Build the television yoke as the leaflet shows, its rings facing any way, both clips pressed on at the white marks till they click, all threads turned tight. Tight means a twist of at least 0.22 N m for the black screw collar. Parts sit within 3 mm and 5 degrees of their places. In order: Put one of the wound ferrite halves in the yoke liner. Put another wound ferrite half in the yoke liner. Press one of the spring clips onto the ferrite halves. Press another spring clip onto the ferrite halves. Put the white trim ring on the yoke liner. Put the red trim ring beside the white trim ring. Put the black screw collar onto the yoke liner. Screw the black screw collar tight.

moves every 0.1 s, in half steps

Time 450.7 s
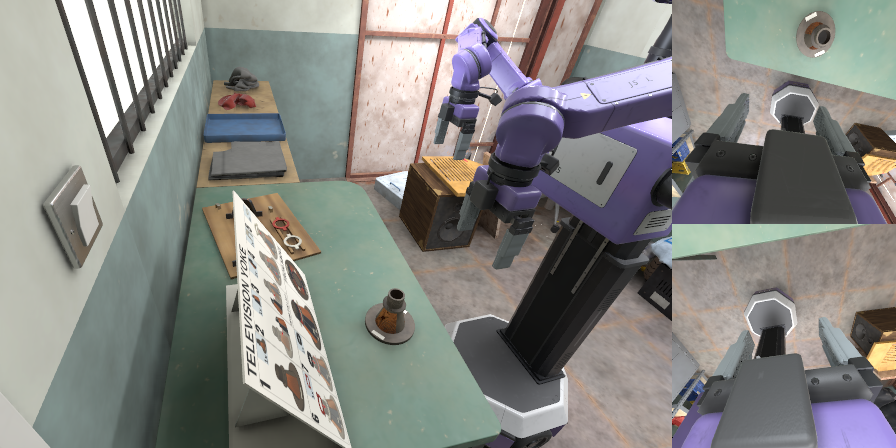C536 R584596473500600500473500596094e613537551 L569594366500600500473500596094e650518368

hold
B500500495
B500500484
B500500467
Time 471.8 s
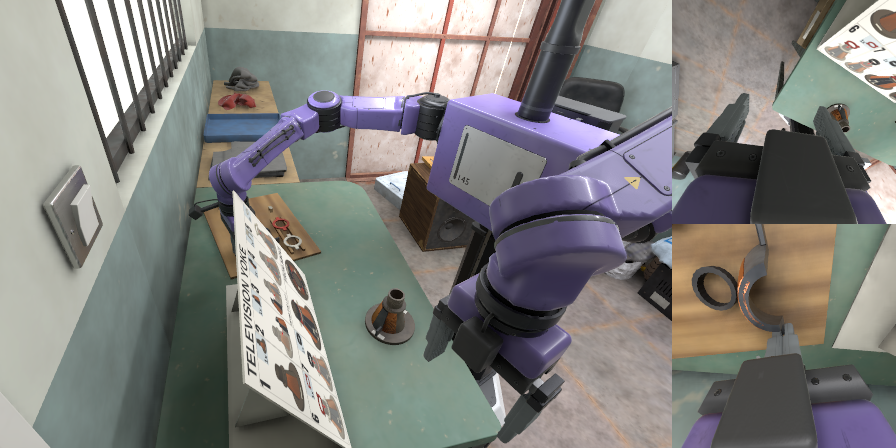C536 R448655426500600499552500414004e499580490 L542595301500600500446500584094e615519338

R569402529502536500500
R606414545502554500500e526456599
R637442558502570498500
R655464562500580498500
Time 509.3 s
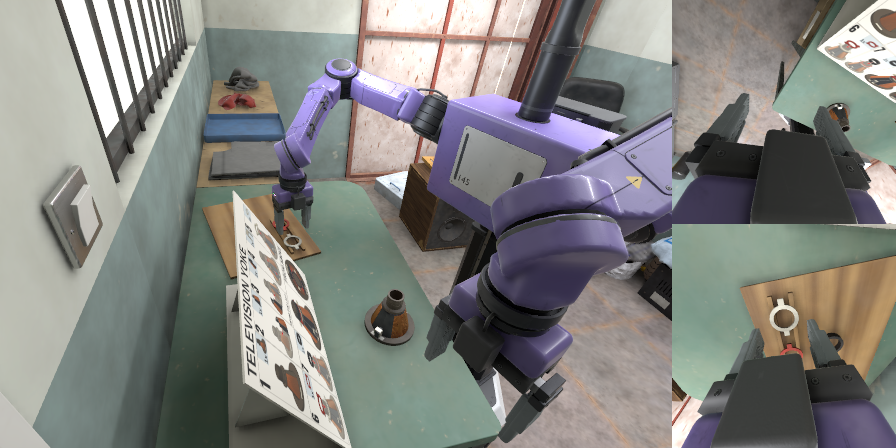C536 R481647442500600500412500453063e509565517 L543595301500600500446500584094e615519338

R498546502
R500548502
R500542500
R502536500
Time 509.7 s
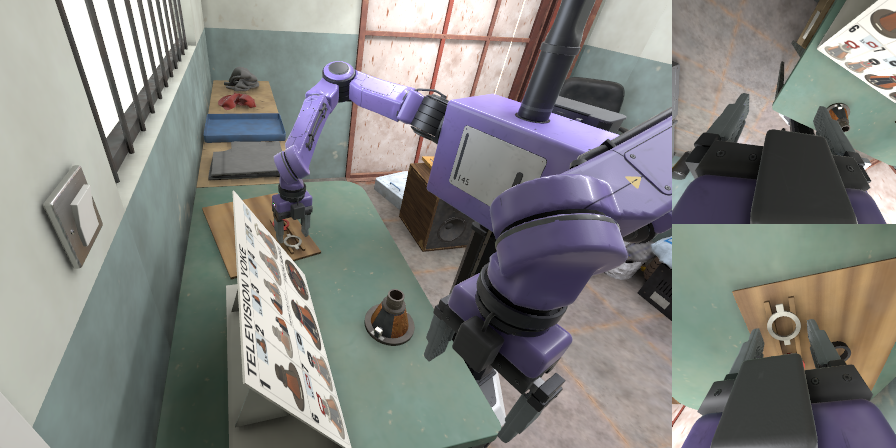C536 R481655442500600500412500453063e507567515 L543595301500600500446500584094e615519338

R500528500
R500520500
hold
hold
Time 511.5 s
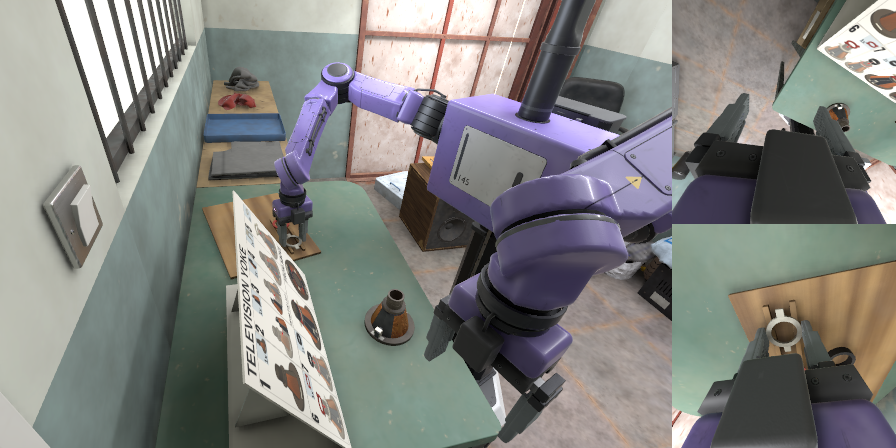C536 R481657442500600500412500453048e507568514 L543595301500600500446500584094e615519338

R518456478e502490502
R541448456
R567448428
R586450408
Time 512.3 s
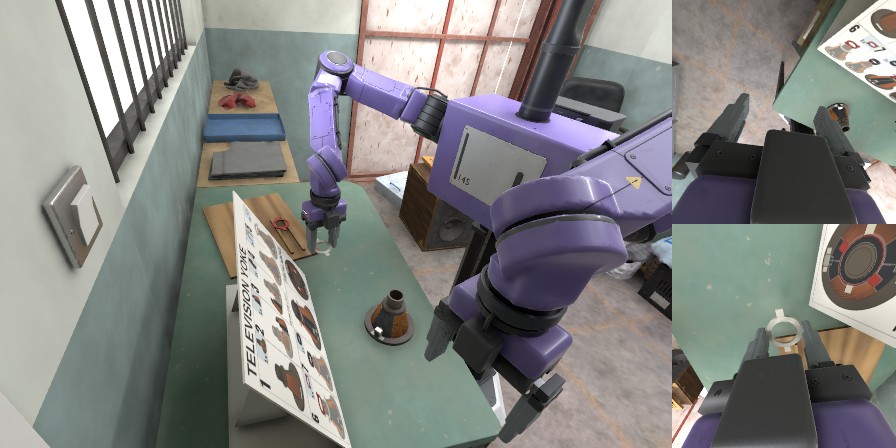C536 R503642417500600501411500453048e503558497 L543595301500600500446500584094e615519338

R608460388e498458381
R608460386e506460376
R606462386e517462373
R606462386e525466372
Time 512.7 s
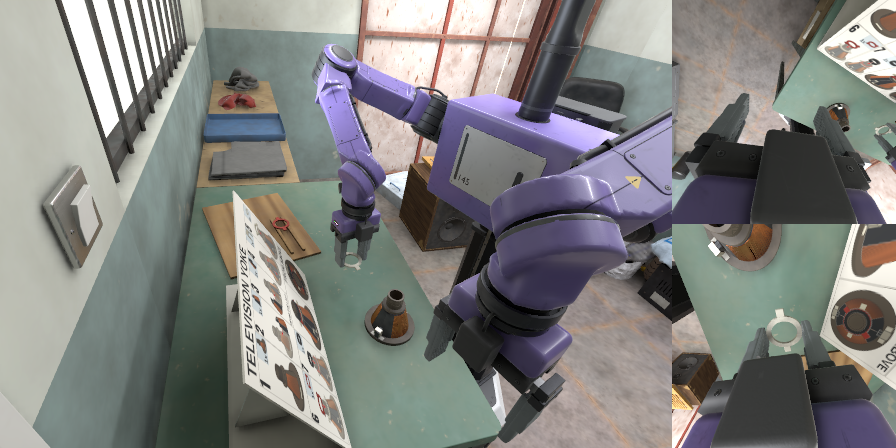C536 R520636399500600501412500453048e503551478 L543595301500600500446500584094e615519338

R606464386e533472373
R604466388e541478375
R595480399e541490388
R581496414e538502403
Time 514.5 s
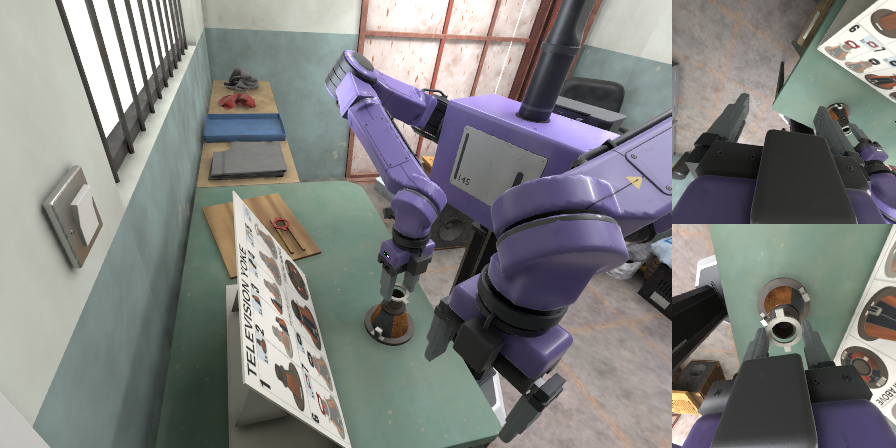C536 R541636377500600500412500453048e512549449 L543595301500600500446500584094e615519338

R500514502
R500512502
R500510502
R500508500
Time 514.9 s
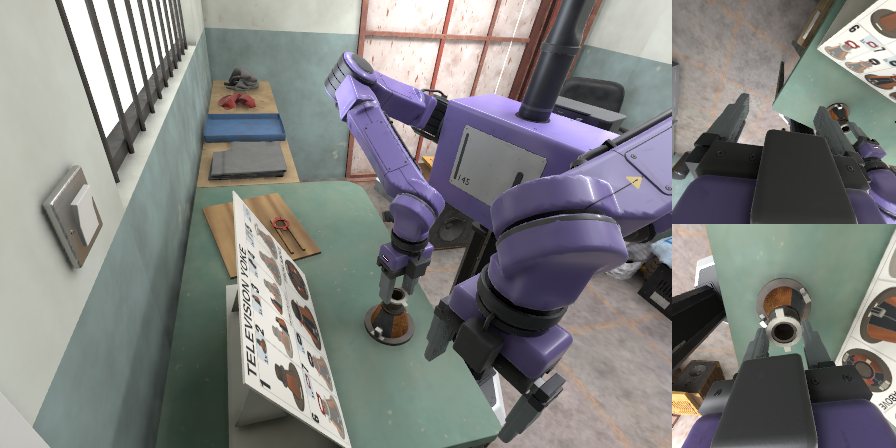C536 R541638377500600500412500453048e512550448 L543595301500600500446500584094e615519338

hold
hold
hold
R500508500
R500516500
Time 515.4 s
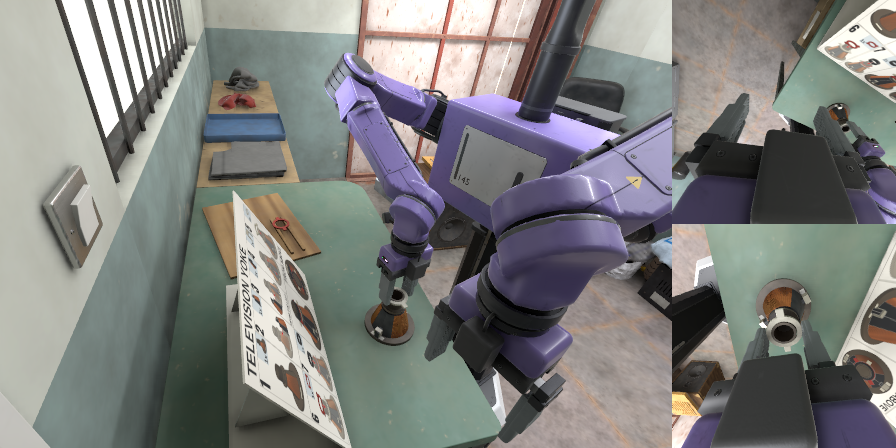C536 R541639377500600500412500453048e512550448 L543595301500600500446500584094e615519338

R500524500
R500528500
R500526500
R500522502
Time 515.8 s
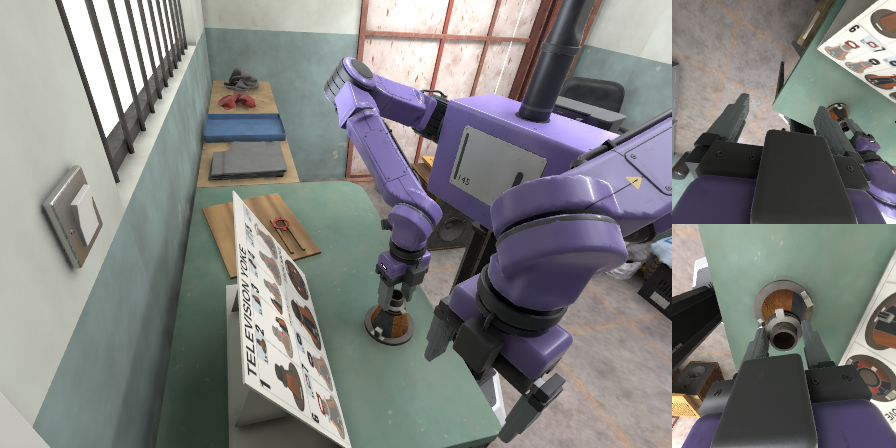C536 R541643377500600500412500453048e512552447 L543595301500600500446500584094e615519338

hold
hold
R500502500
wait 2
R500502500500500500515
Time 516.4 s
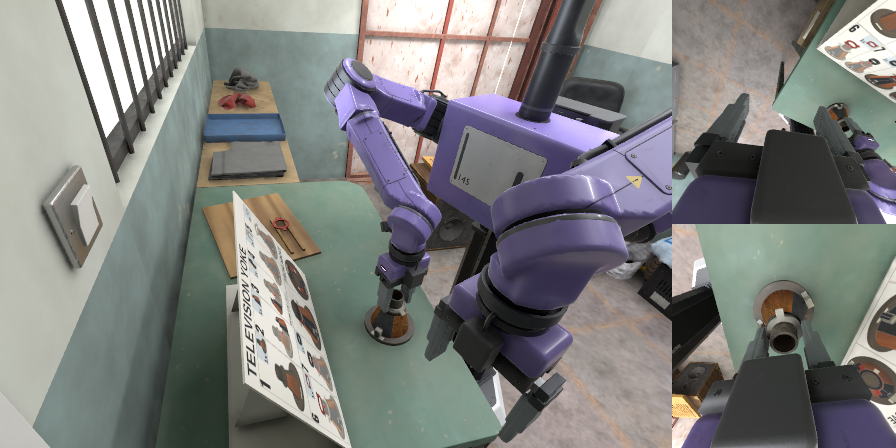C536 R541644377500600500412500453048e511553447 L543595301500600500446500584094e615519338

hold
hold
hold
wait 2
R500484500e497498506
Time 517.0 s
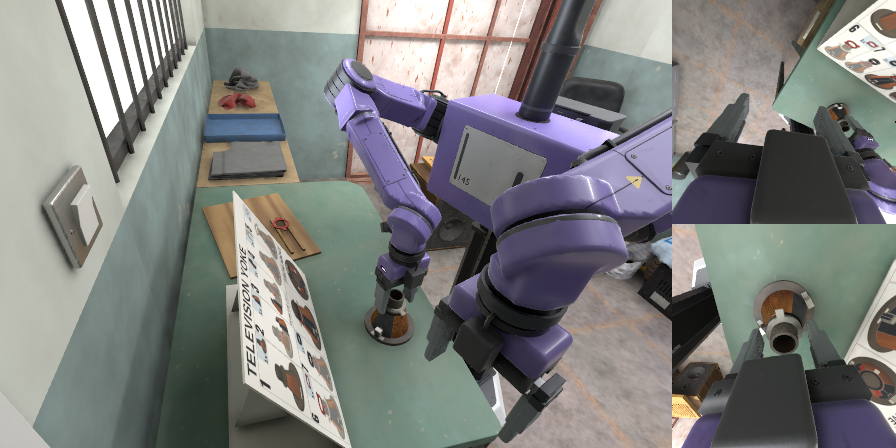C536 R541645377500600500412500453063e511553446 L543595301500600500446500584094e615519338

R498468504e497490514
R485454525e490478537
R471450553e481470566
R449462591e470472601
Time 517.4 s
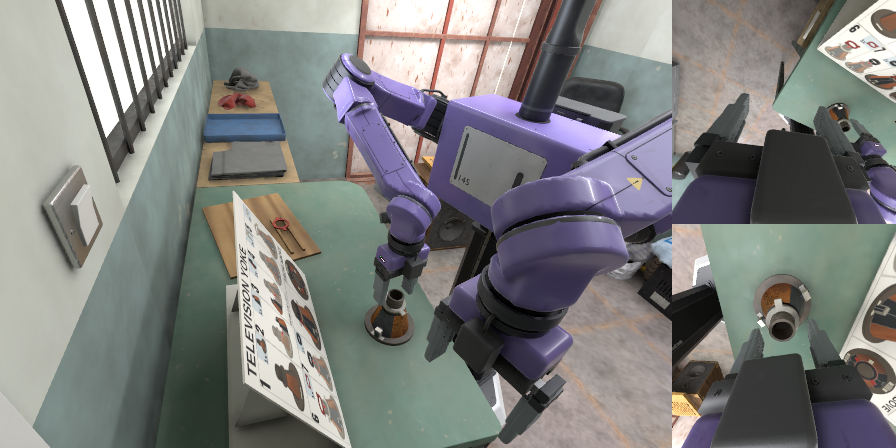C536 R539639380500600500412500453063e510550451 L543595301500600500446500584094e615519338

R432478620e463482631
R422494639e465494651
R417504646e472508662
R415506646e483518667
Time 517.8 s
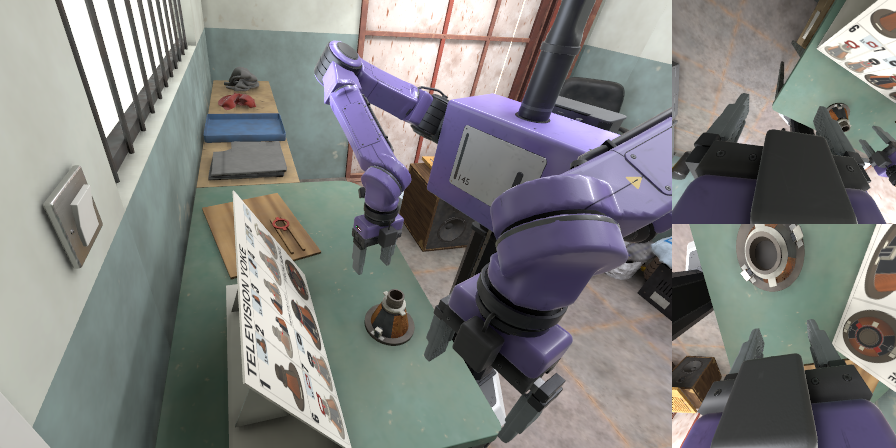C536 R528636399500600499411500453063e505548473 L543595301500600500446500584094e615519338

R411508644e495532670
R405508641e511536668
R400510637e524546663
R392510632e535552652
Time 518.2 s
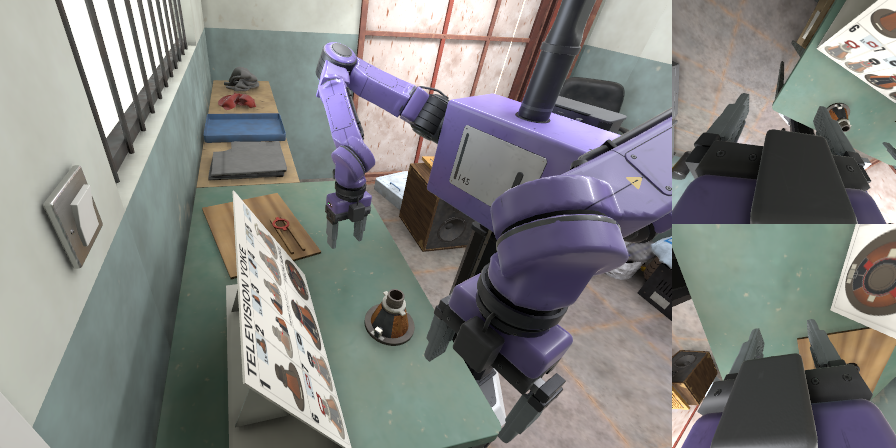C536 R513637422500600499412500453063e505553501 L543595301500600500446500584094e615519338

R387508627e543560637
R381508623e546562619
R376510618
R372510616
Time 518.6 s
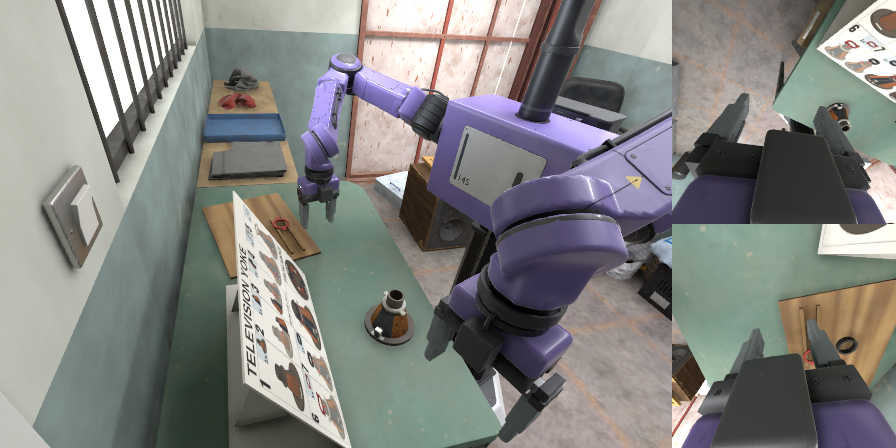C536 R495638441501600499412500453063e512563521 L543595301500600500446500584094e615520338

R372514612
R383518603
R399524588
R427530563
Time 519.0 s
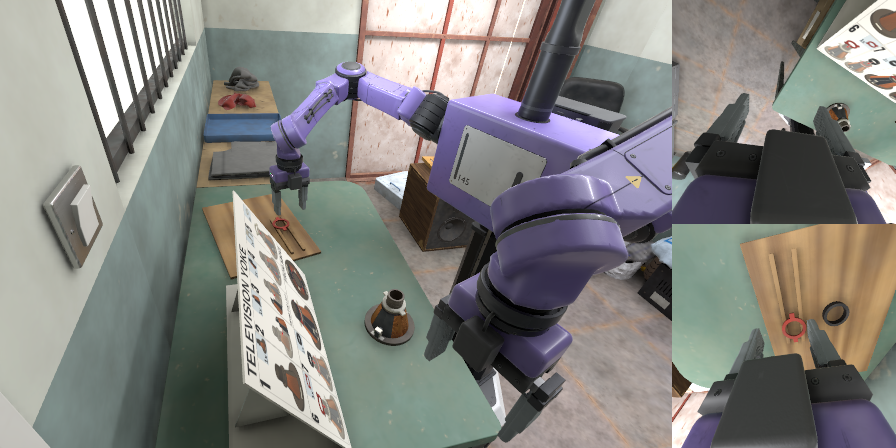C536 R476641457501600499412500453063e517569529 L543595301500600500446500584094e615519338

R456532540
R478524520
hold
hold
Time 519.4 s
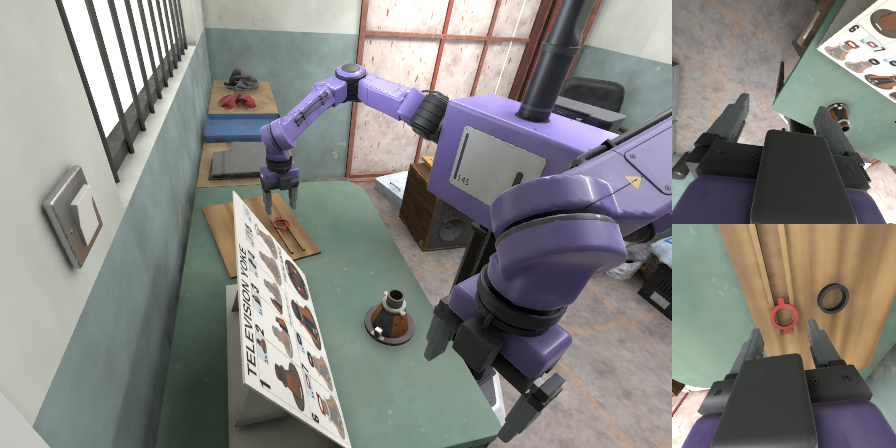C536 R470645462501600500412500453063e517570529 L543595301500600500446500584094e615519338

hold
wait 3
R500512500
R502524500
R502540500
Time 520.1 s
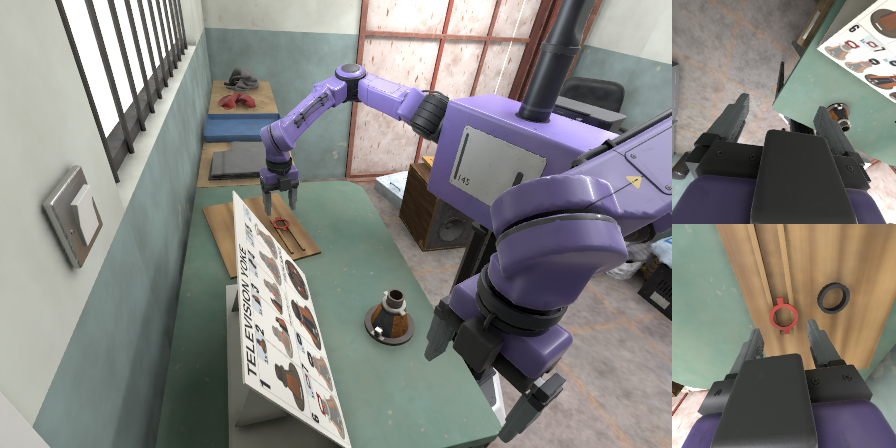C536 R470646462500600500412500453063e517570529 L543595301500600500446500584094e615519338

R502548498500502500500
R500548498
R500542498
R500536500
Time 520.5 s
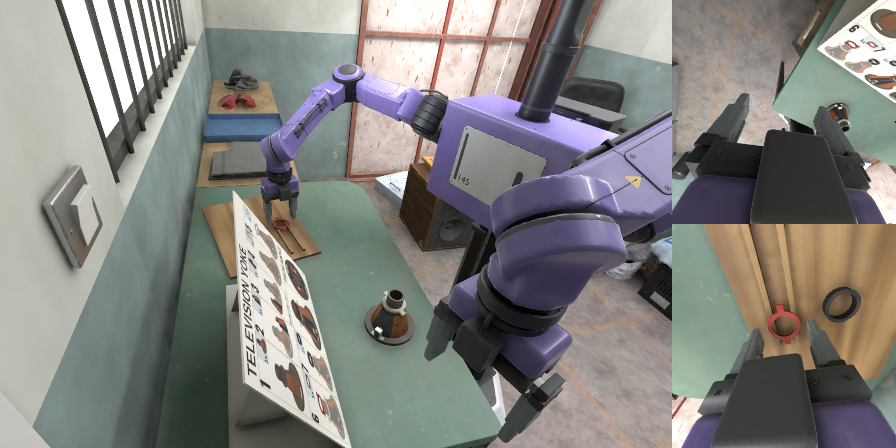C536 R470654462500600500411500454063e515570527 L543595301500600500446500584094e615519338

R500530500
hold
R500510500
hold
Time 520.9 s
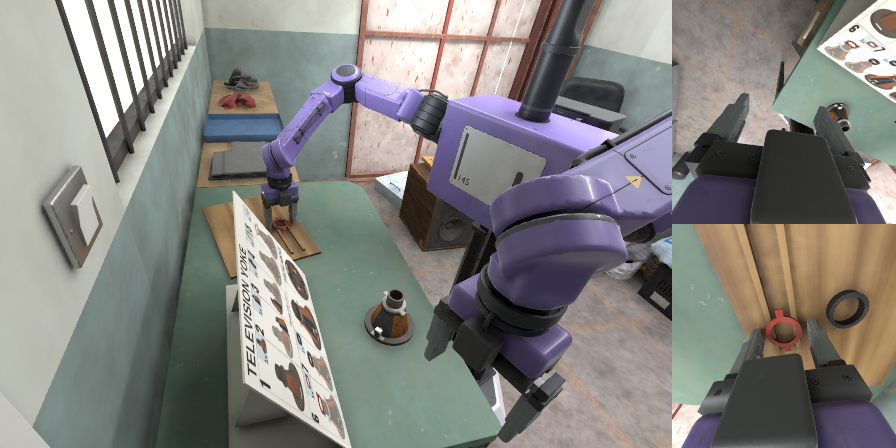C536 R470658462500600500411500454063e514571526 L543595301500600500446500584094e615519338

hold
hold
R500500500500500500460
R500500500500500500460
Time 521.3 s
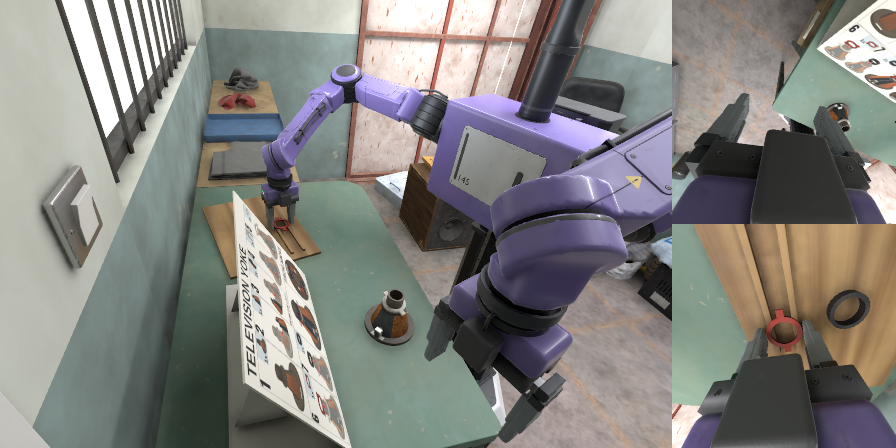C536 R470658462500600500411500454052e514571526 L543595301500600500446500584094e615519338

R500500500500500500460
R500500500500500500490
R500500500500500500490
R500500500500500500490
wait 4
R502484500
R505468494500502500500
R523454472500514500500e504496504
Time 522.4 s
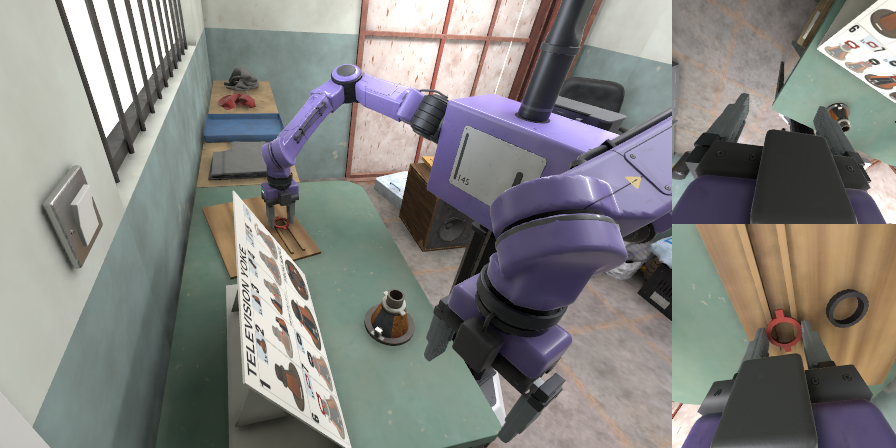C536 R471656462500600500411500454048e515570527 L543595301500600500446500584094e615519338

R546448444500530500500
R573452413500546500500
R591456391500556500500
R601460377500564500500
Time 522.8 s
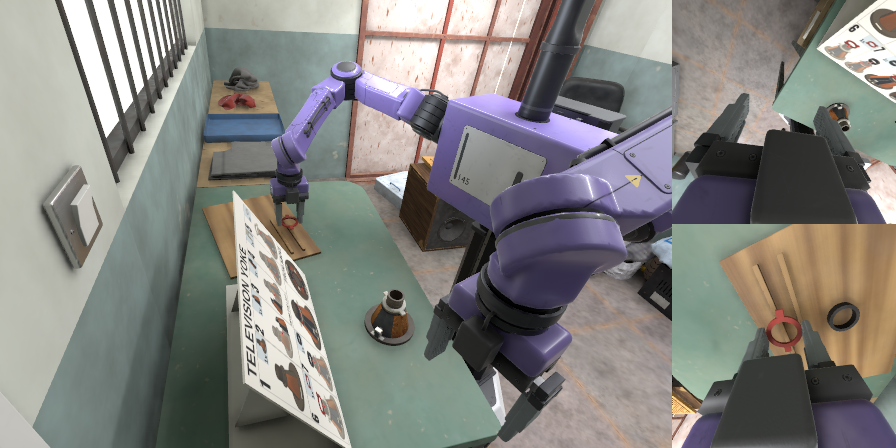C536 R479649451499600500404499473048e513567523 L543594301500600500446500584094e615519338

R605464374500566498500e459438407
R607466374500568498500e462434396
R609466372498568498500e468436382
R609466372498568500500e477432373
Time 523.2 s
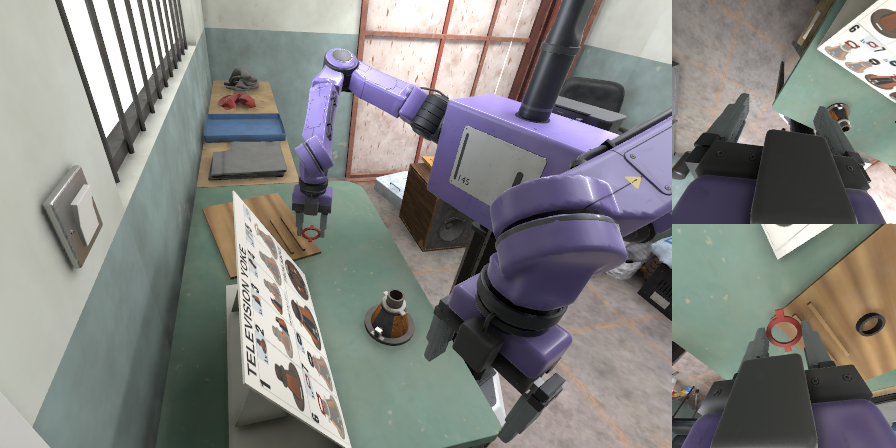C536 R496643431499600501400499510048e506557508 L543595301500600500446500584094e615519338

R609466370498568500500e488430362
R609466370498568500500e500432355
R607466370498568498500e515436351
R607466370498568498500e529440350
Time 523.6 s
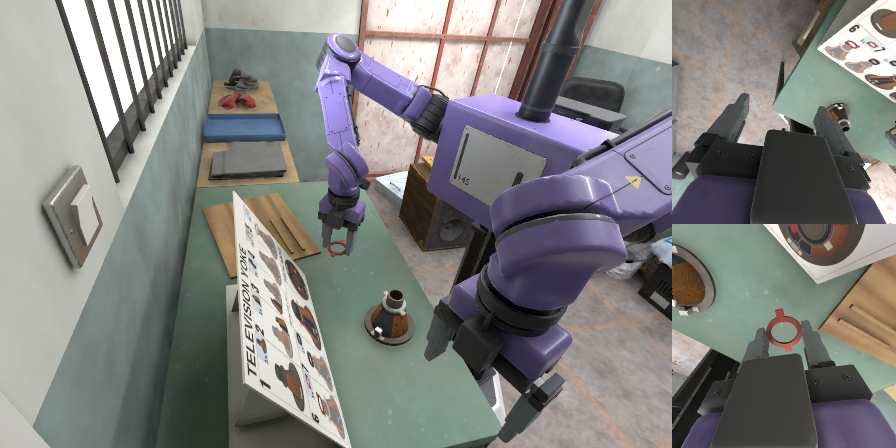C536 R511638413499600501409499541048e505545485 L543595301500600500446500584094e615519338

R607466370498568498500e543446352
R609468370498568500500e555452355
R607470372498568500500e564460362
R600482381498562500500e567474374
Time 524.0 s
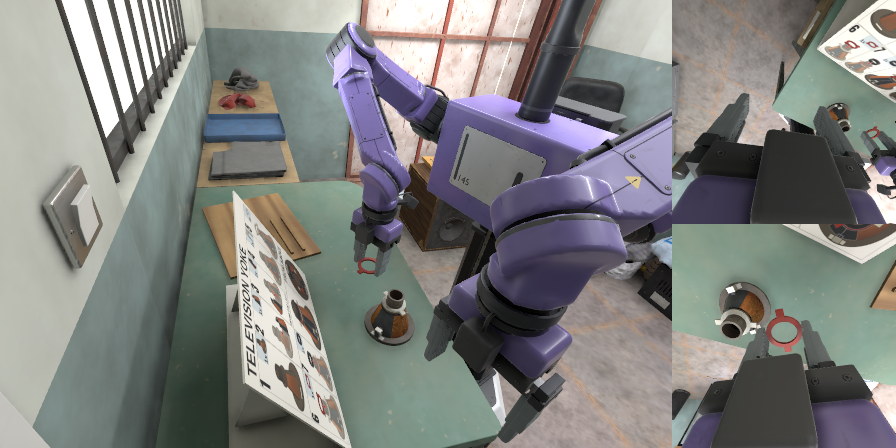C536 R529632391499600501434499575048e513537462 L543595301500600500446500584094e615519338

R585496398498554500500e561488392
R557516429498536500500
R530526461
R512526485
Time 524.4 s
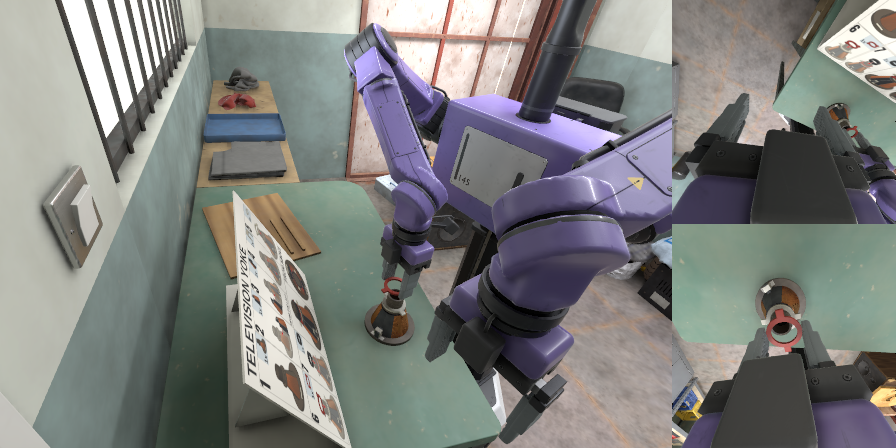C536 R541633377499600501453499588048e521536447 L543595301500600500446500584094e615519338

hold
hold
hold
hold
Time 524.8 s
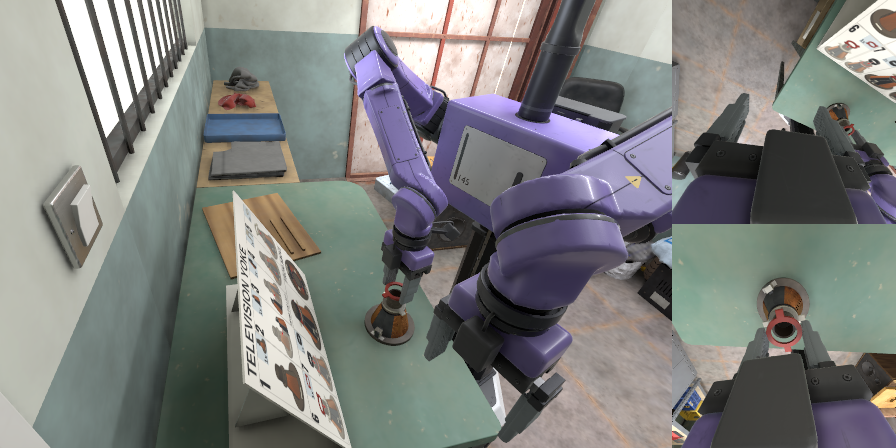C536 R541635377500600500454500589048e521537446 L543595301500600500446500584094e615519338

hold
hold
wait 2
R500504498
R500510498
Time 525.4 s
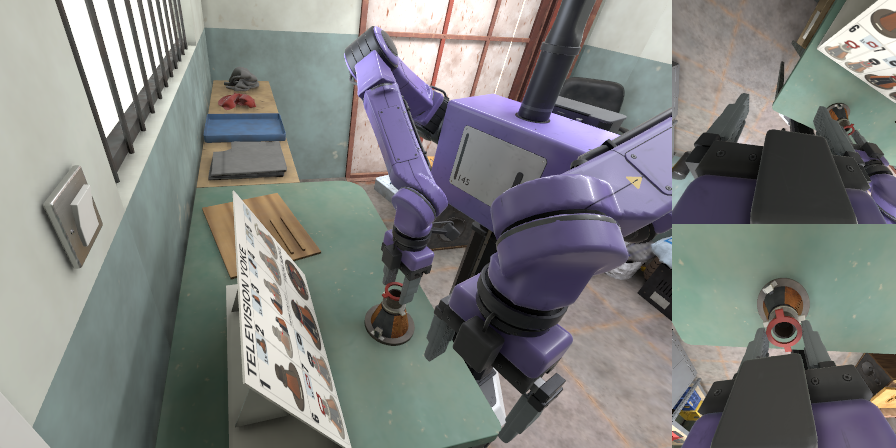C536 R541636377500600500454500589048e521537446 L543595301500600500446500584094e615519338

R500514500
R500516500
R500514500
R502512500
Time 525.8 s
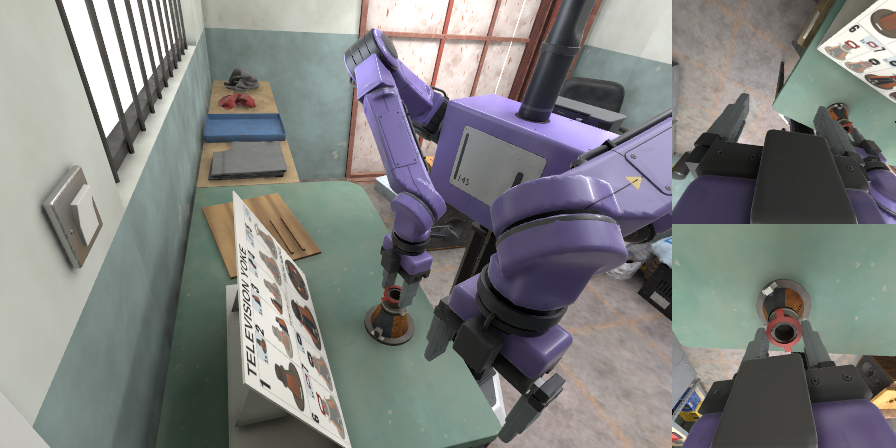C536 R541638377500600500454500589048e521538445 L543595301500600500446500584094e615519338

hold
hold
hold
hold
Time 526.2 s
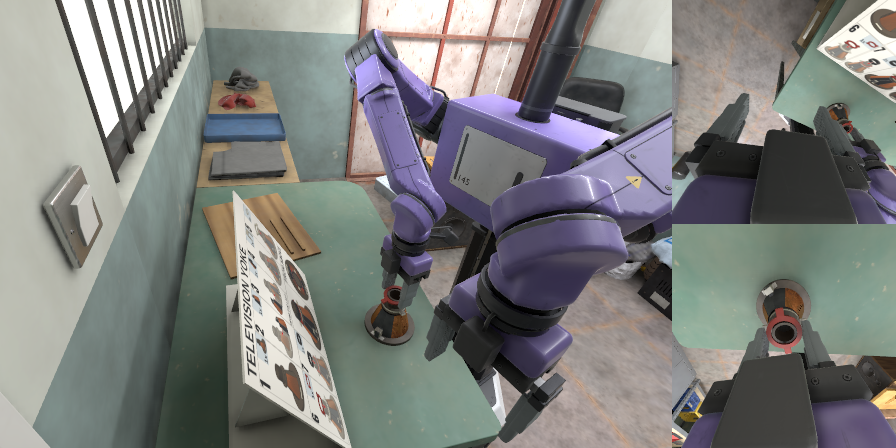C536 R541638377499600500454499589048e521538444 L543595301500600500446500584094e615519338

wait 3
R502498502
R502492502498500500500
R502490502495500506500
R502490500493500511500
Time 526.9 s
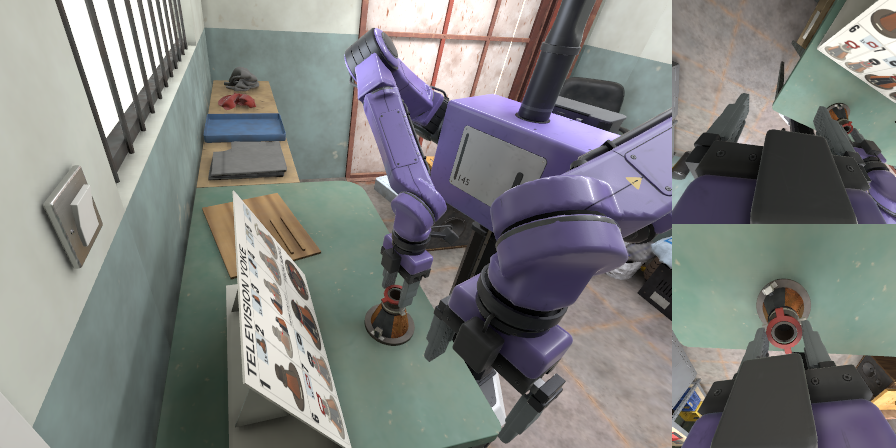C536 R541638377499600500454500589048e522537445 L543595301500600500446500584094e615520338

R502494500490500517500
R502496500490500517500
R500496500
hold
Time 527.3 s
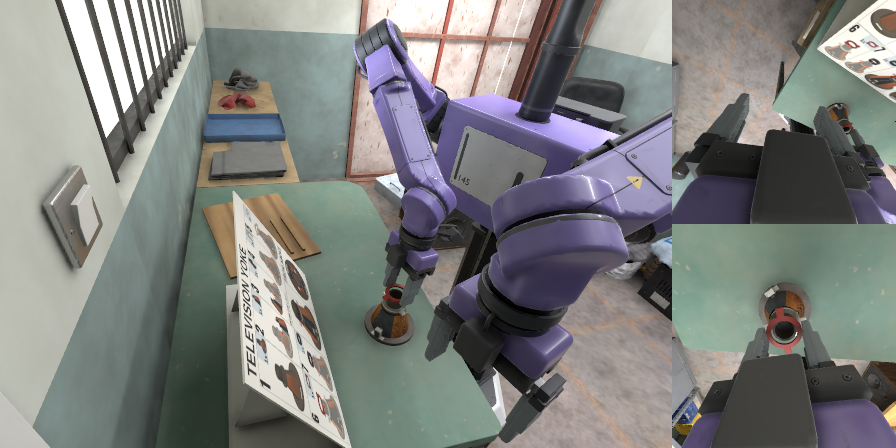C536 R541637377491599495454500589048e526533445 L543595301500600500446500584094e615519338

hold
hold
hold
hold
R500504502500500502500
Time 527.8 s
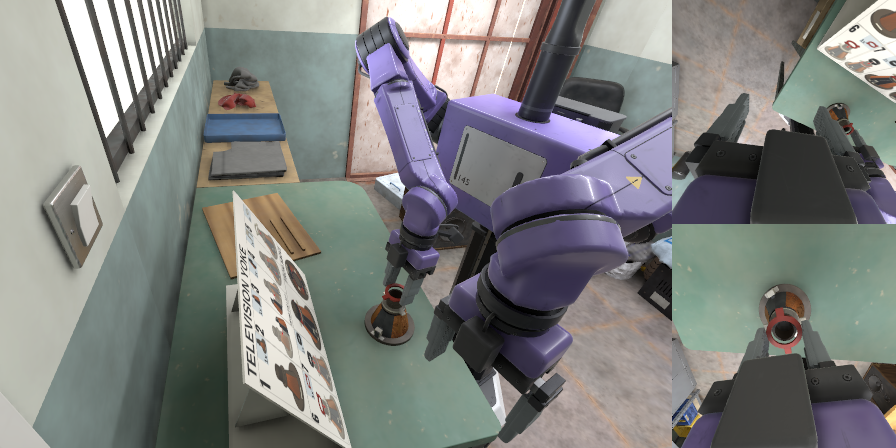C536 R541637377490599494454500589048e526532445 L543595301500600500446500584094e615519338

R498508502e496506498
R498512502
R500512500
R500510500
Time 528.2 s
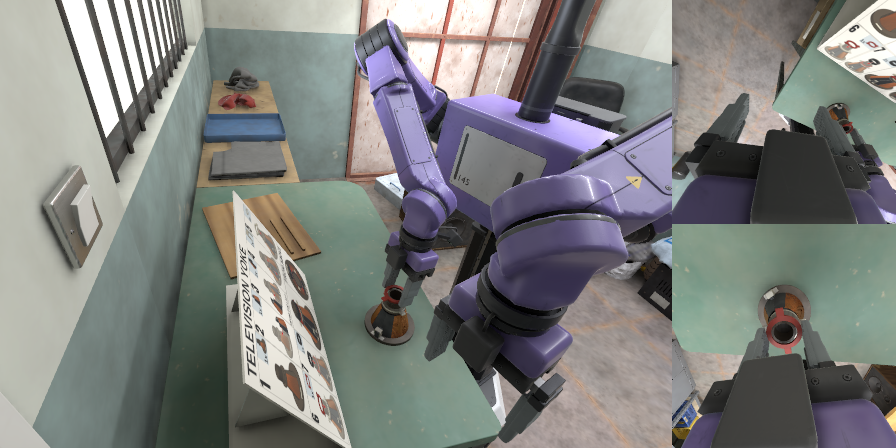C536 R541638377489599494454500589048e526533444 L543595301500600500446500584094e615519338

R500506500
hold
hold
R500510500
R500522500
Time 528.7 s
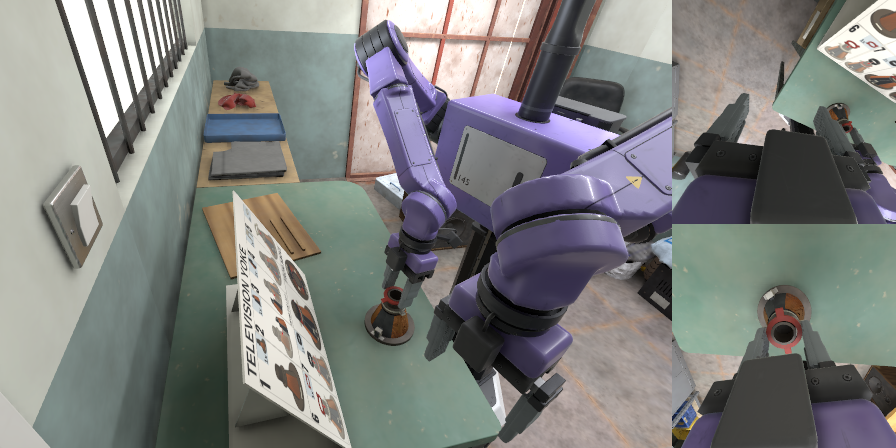C536 R541639377489599494454500589048e526534444 L543595301500600500446500584094e615519338

R500530500
R500528500
hold
R500510500
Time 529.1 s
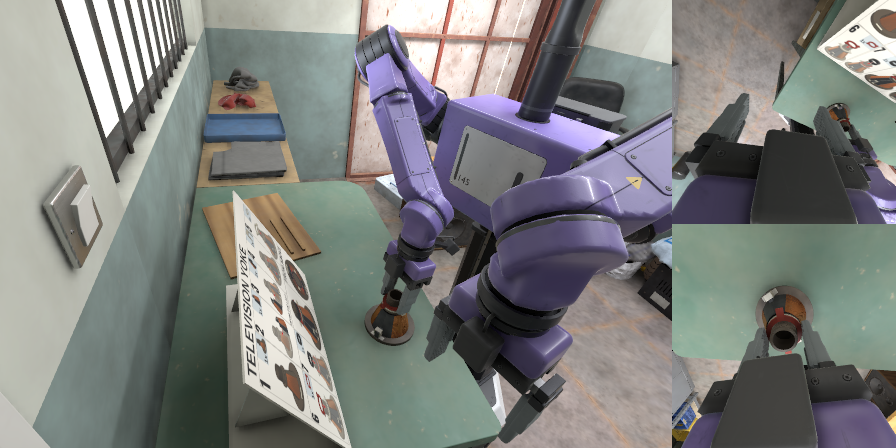C536 R541643377489599494454500589048e526535441 L543595301500600500446500584094e615519338

hold
hold
hold
R500502502500500500515
hold
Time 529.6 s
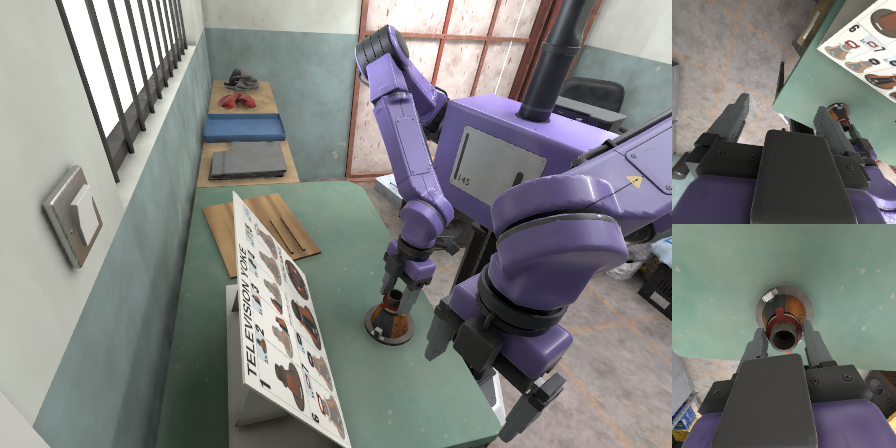C536 R541643377489599494454500589063e526535441 L543595301500600500446500584094e615519338

hold
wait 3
R500486500
R498468504500498498500
R488440515500488498500e481480546
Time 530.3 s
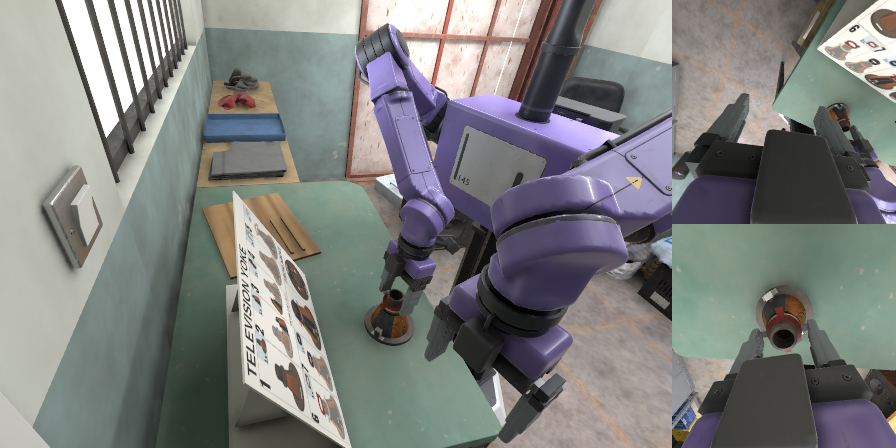C536 R541642377489599494454500589063e526535442 L543595301500600500446500584094e615520338

R473424531500472498500e464480577
R448436561502446498500e437496610
R423460589502422498500e418518637
R407488609504404496500e410544654
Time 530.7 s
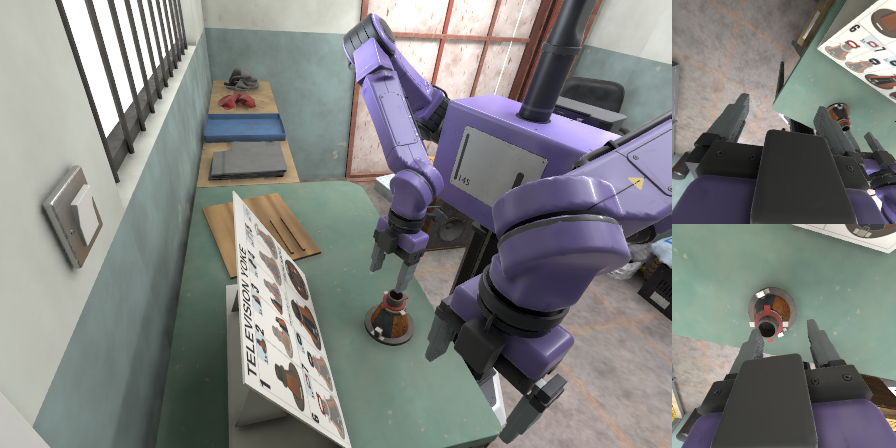C536 R534632384492599492435500576063e518533457 L543595301500600500446500584094e615520338

R400504617504396496500e418562661
R398514618506394499500e434574662
R398516618506394501500e454580656
R396518616506394501500e471580648
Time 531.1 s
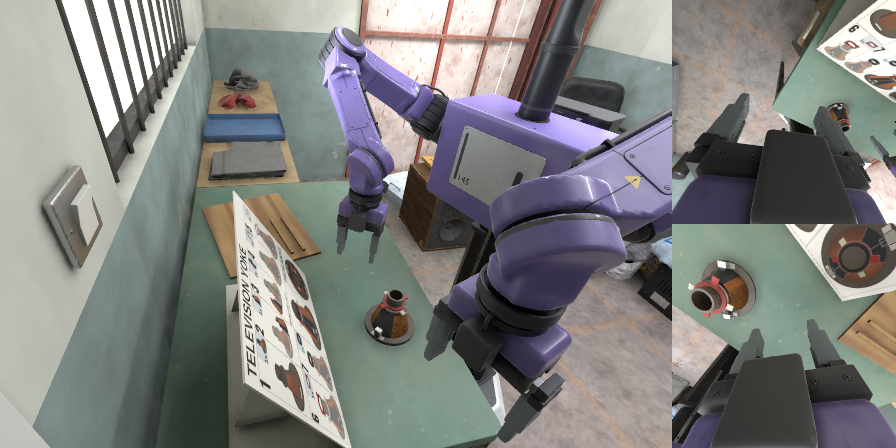C536 R518633403498600491404500528063e506543483 L543595301500600500446500584094e615519338

R390518612506394501500e486578635
R385518607506394501500e498574616
R379518602506394503500e506568599
R376516598506394503500e510560579
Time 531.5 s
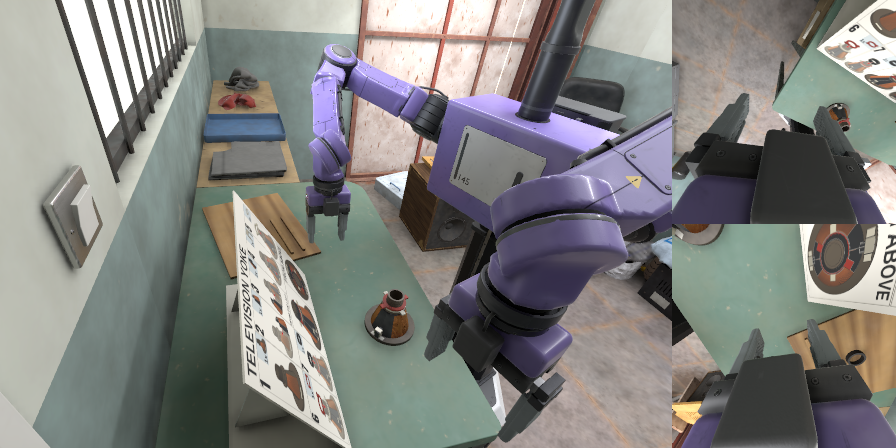C536 R501635420502600493404500471063e505555503 L543595301500600500446500584094e615519338

R372516594506394505500e512552565
R368516589506394505500e509544547
R363518585506394505500e505540531
R361518583505394507500
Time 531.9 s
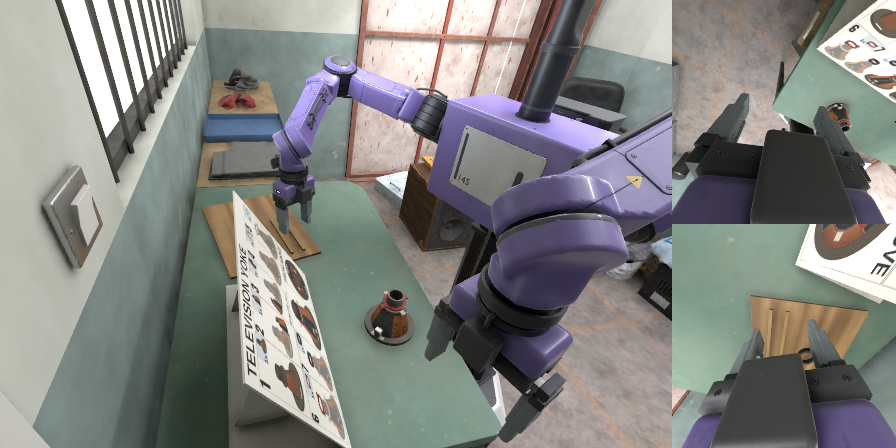C536 R481637434503600497436500424063e507563512 L543594301500600500446500584094e615519338

R361520579503396506500
R370522573501402506500
R385528565501414506500
R417534548502438504500
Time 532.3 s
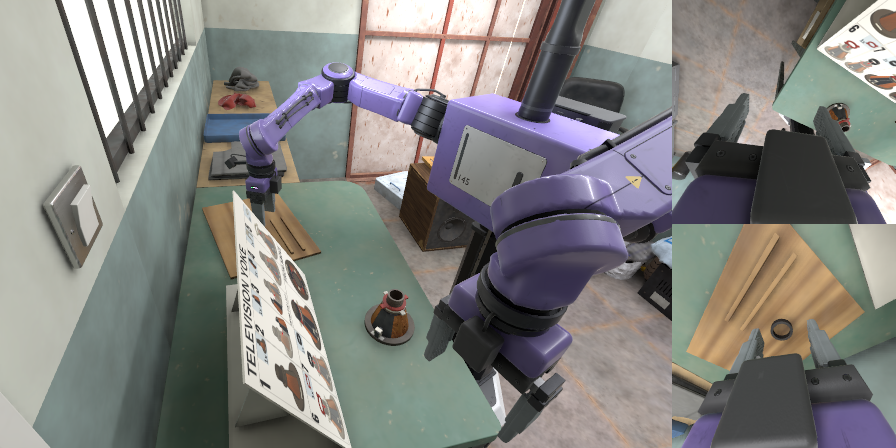C536 R460641445502600499484500401063e506567513 L543595301500600500446500584094e615519338

R449536529502462504500
R477528514
R491516505500492502500
hold
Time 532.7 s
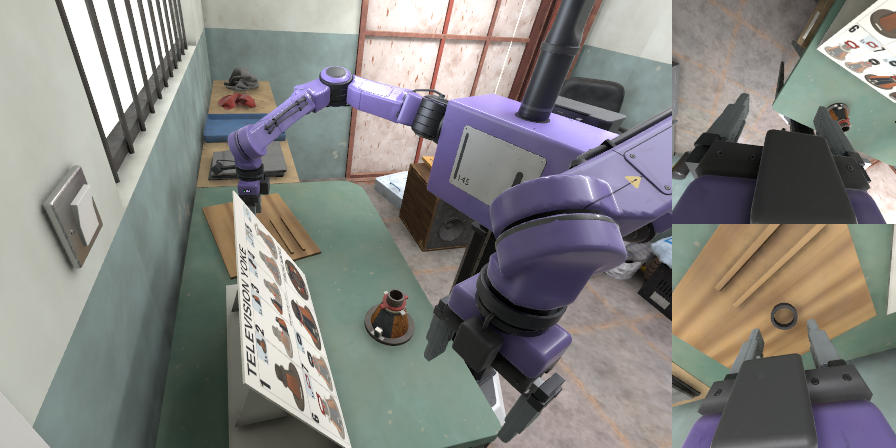C536 R454646449500600500501500400063e505569512 L543595301500600500446500584094e615519338

hold
R500500500
hold
hold
R500512498
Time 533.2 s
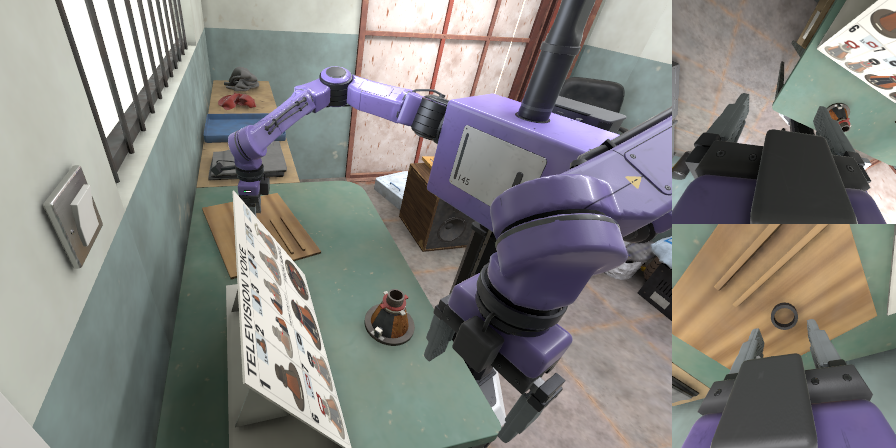C536 R454646449500600500502500400063e505570512 L543595301500600500446500584094e615519338

R500524498
R500540500
R500546500
R500546500
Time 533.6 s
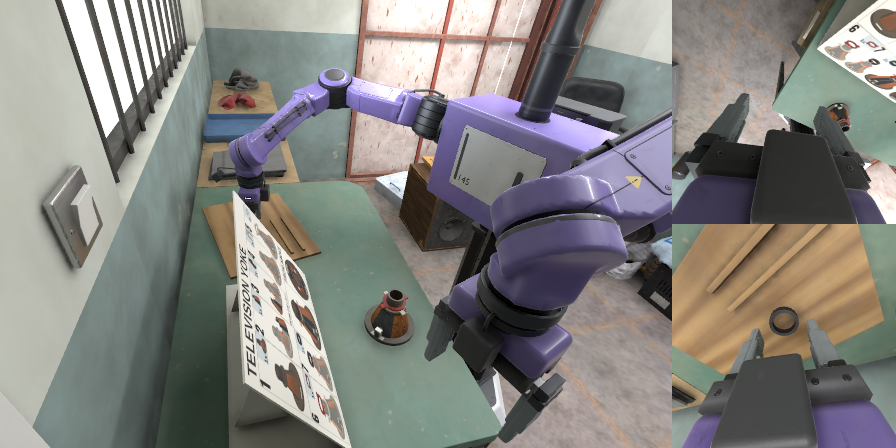C536 R453652449500600500501500400063e505571511 L543595301500600500446500584094e615519338

R500542500
R500536500e496520496
R500530500e496518496
R500520500
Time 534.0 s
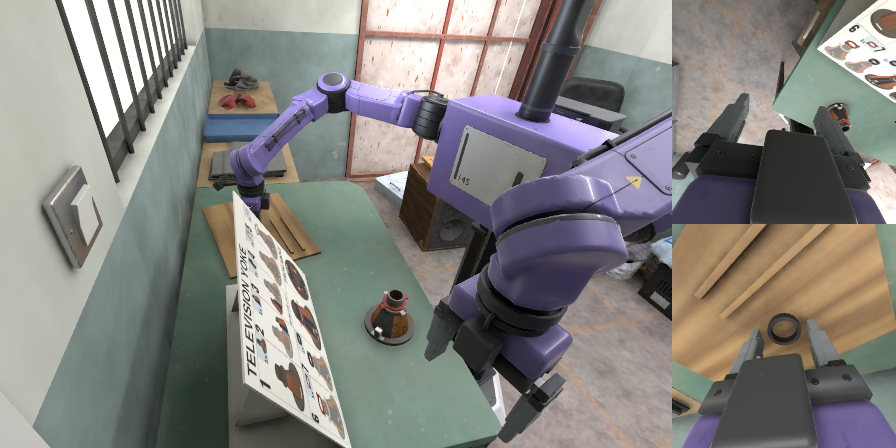C536 R453657449500600500502500400063e504573509 L543595301500600500446500584094e615519338

hold
hold
hold
hold
R500500500500500500460
